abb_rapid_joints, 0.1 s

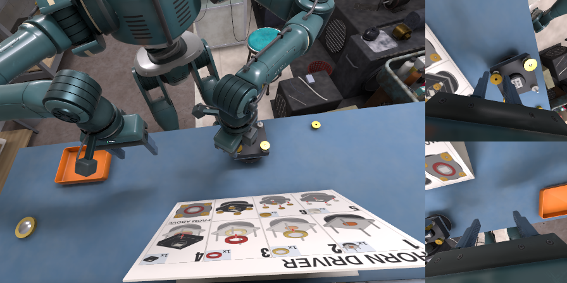R joints 103 47 -92 108 -78 95 -99, 428 -190 163, -1 0 -100, -34 -94 1, 72. L joints 85 17 -81 82 84 -97 -84, 497 39 92, 0 0 -100, -52 85 0, 31. Torso joints 375. Base. Camera 705 -56 587, -45 8 -89, 41 90 -13
T_ROB_R: MoveAbsJ [103.4,47.0,-91.7,108.0,-78.2,95.3,-98.8], vmax, fine, tool0;
T_ROB_R: g_MoveTo 72.0;
T_ROB_L: MoveAbsJ [84.8,16.8,-80.9,82.4,83.8,-96.8,-83.8], vmax, fine, tool0;
T_ROB_L: g_MoveTo 31.2;
Set_torso [375.4];
Set_base [0.0,0.0,0.0];

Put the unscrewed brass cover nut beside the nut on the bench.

T_ROB_L: MoveAbsJ [84.8,16.9,-80.9,82.5,83.8,-96.8,-86.1], vmax, fine, tool0;
T_ROB_L: g_MoveTo 17.0;
Set_base [-0.1,0.0,0.0];
